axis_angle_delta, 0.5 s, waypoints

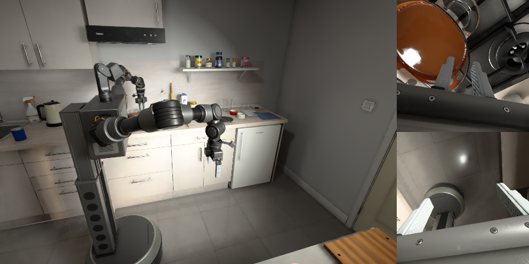R 564 -385 1078, 0 0 -100, 0 -100 0, 110. L 205 794 1057, 0 0 -100, 75 66 0, 30. Base. Camera 287 -1138 1618, 23 89 -40, 97 -25 1

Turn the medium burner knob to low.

right position: 0.0 -0.1 0.0; rotation: 0.98 -0.22 -0.04 0.1
left position: -5.8 1.6 6.5; rotation: -0.03 -0.08 -1.00 26.0; gripper: 6.0
base: 0.0 0.0 0.0
